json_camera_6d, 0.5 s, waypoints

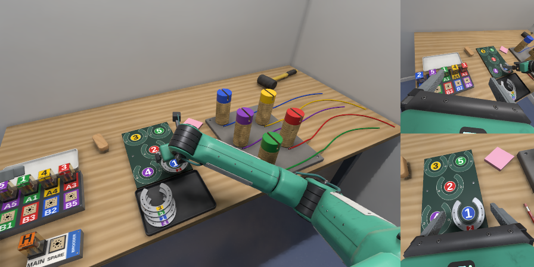R -89 72 764, -24 25 94, 91 -28 31, 110. L -439 79 461, 8 -8 99, 100 -1 -8, 110. Camera 1416, 0 -76 -65
{"right": {"position": [-0.089, 0.072, 0.764], "rotation": [-0.339, -0.927, 0.160, 0.909, -0.279, 0.309], "gripper": 0.110}, "left": {"position": [-0.439, 0.079, 0.461], "rotation": [-0.012, -0.997, -0.077, 0.997, -0.006, -0.081], "gripper": 0.110}}

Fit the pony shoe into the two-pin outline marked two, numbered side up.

{"right": {"position": [-0.093, 0.092, 0.790], "rotation": [-0.335, -0.927, 0.167, 0.909, -0.271, 0.316], "gripper": 0.110}, "left": {"position": [-0.439, 0.079, 0.461], "rotation": [-0.011, -0.997, -0.078, 0.997, -0.005, -0.081], "gripper": 0.110}}
